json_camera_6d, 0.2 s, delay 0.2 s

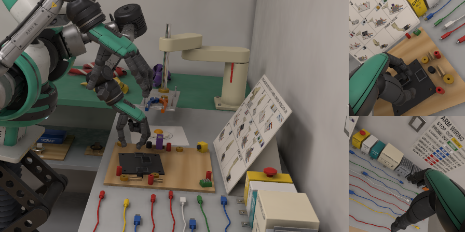R -117 -60 1215, -8 95 31, 99 9 -4, 96, tips 15 -12 123, 21 106 124, 4 106 125, -13 107 122, -28 104 102. L -127 82 1731, -8 95 29, -100 -6 -6, 27, tips 15 -25 124, 24 -68 126, 6 -68 125, -10 -40 66, -22 -40 60. Base. Camera 713, 8 -95 -31
{"right": {"position": [-0.117, -0.060, 1.215], "rotation": [0.067, -0.300, 0.951, 0.995, 0.095, -0.040], "gripper": 0.096, "thumb": [0.015, -0.012, 0.123], "index": [0.021, 0.106, 0.124], "middle": [0.004, 0.106, 0.125], "ring": [-0.013, 0.107, 0.122], "little": [-0.028, 0.104, 0.102]}, "left": {"position": [-0.127, 0.082, 1.731], "rotation": [0.037, 0.296, -0.954, -0.996, -0.063, -0.058], "gripper": 0.027, "thumb": [0.015, -0.025, 0.124], "index": [0.024, -0.068, 0.126], "middle": [0.006, -0.068, 0.125], "ring": [-0.010, -0.040, 0.066], "little": [-0.022, -0.040, 0.060]}, "base": [0.000, 0.000, 0.000]}

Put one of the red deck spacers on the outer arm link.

{"right": {"position": [-0.117, -0.060, 1.215], "rotation": [0.067, -0.301, 0.951, 0.995, 0.094, -0.040], "gripper": 0.096, "thumb": [0.015, -0.012, 0.123], "index": [0.021, 0.106, 0.124], "middle": [0.004, 0.106, 0.125], "ring": [-0.013, 0.107, 0.122], "little": [-0.028, 0.104, 0.102]}, "left": {"position": [-0.161, 0.116, 1.699], "rotation": [0.043, 0.310, -0.950, -0.996, -0.062, -0.066], "gripper": 0.028, "thumb": [0.015, -0.025, 0.124], "index": [0.023, -0.068, 0.126], "middle": [0.006, -0.068, 0.125], "ring": [-0.010, -0.040, 0.066], "little": [-0.022, -0.040, 0.059]}, "base": [0.000, 0.000, 0.001]}
